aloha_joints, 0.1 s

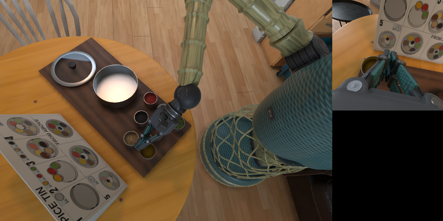R joints 113 28 70 118 47 40 76, 733 153 894, 61 57 -55, 69 -73 0, 2. Torso joints 430. Base. Camera 716 297 1551, -9 -38 -92, -99 -1 10
[1.969, 0.489, 1.225, 2.059, 0.817, 0.707, 1.323, 0.02, 0.430, 0.000, 0.000, 0.000]

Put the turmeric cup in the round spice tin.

[2.014, 0.510, 1.227, 2.060, 0.864, 0.754, 1.341, 0.00, 0.430, 0.000, 0.000, 0.000]
